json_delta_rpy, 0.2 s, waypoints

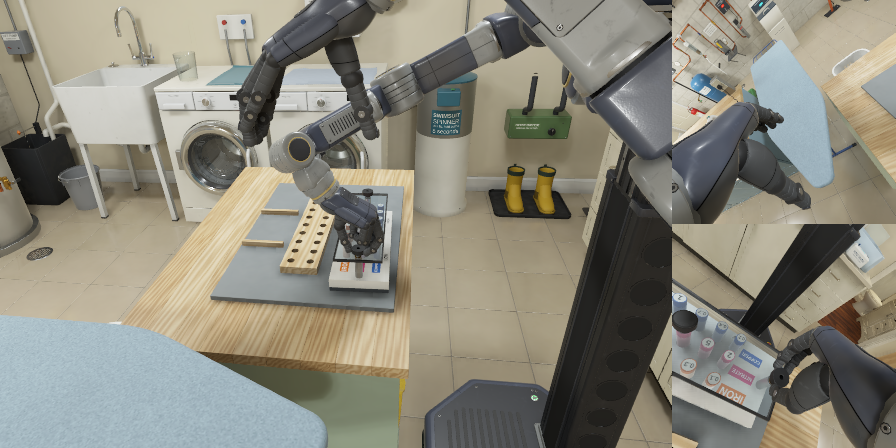R 414 45 116, -1 0 -100, -100 -1 1, 20, tips 15 27 124, 24 61 126, 6 63 125, -10 43 56, -22 42 51. L 420 362 471, 0 0 -100, -100 0 0, 96, tips 15 12 123, 21 -106 124, 4 -106 125, -13 -107 122, -28 -104 102. Base. Camera 321 816 627, 15 -85 -50, -99 -15 -5

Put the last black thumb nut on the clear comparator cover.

{"right": {"position": {"x": -0.7, "y": -0.1, "z": -3.4}, "grip": 0.05, "thumb": {"thumb_x": 1.7, "thumb_y": 20.8, "thumb_z": -6.8}, "index": {"index_x": -2.1, "index_y": -10.3, "index_z": -3.2}, "middle": {"middle_x": -0.2, "middle_y": -9.1, "middle_z": -3.6}, "ring": {"ring_x": -0.1, "ring_y": 0.3, "ring_z": -0.2}, "little": {"little_x": 0.4, "little_y": 0.0, "little_z": 0.0}}, "left": {"position": {"x": 0.0, "y": 0.2, "z": -0.1}, "rotation": {"roll": 0.0, "pitch": -0.1, "yaw": 0.0}}, "base": {"forward": 0.1, "left": 0.1, "turn_left": 0.0}}
